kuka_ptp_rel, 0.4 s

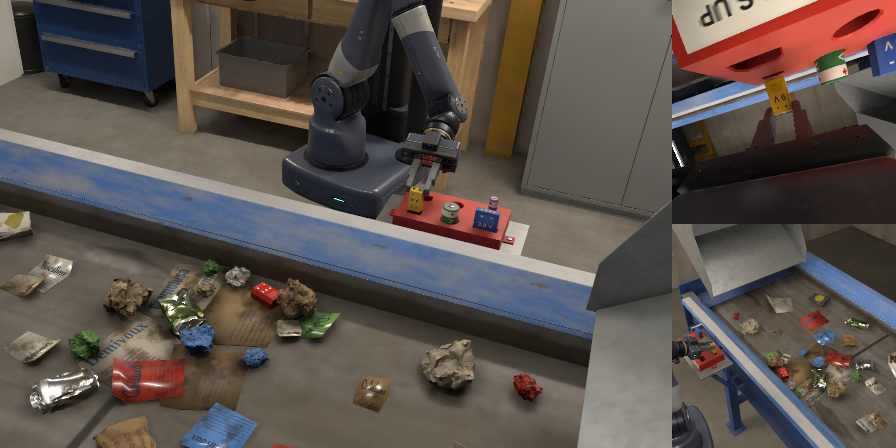R joints -85 25 120 -93 62 143, 290 346 178, 91 22 -36, -23 97 2, 25. Torso joints 505. Camera 1481 904 914, -71 -45 -54, -56 83 5

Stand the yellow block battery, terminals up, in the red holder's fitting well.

PTP_REL {A1 -0.07, A2 3.41, A3 0.39, A4 -1.96, A5 0.28, A6 4.29}
GRIP(0.0)
